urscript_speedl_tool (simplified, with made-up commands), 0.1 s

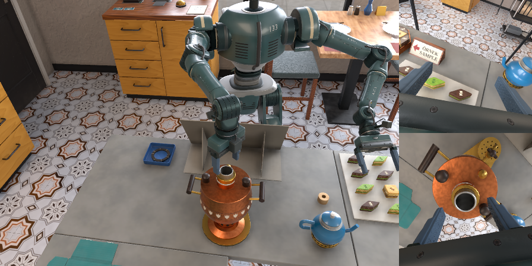R 44 698 679, -1 100 0, 73 0 68, 74. L 591 841 762, 6 43 -90, -100 -1 -7, 110. Base. Camera 1024, -4 64 76, 100 5 0

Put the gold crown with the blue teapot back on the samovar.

right: speedl(in_tool([0.000, 0.000, 0.000, 0.00, 0.00, 0.00]), a=5)
right: rq_move(82)
left: speedl(in_tool([0.000, 0.000, 0.000, 0.00, 0.00, 0.00]), a=5)
left: rq_move(0)
set_base([0.004, -0.019, -0.09])
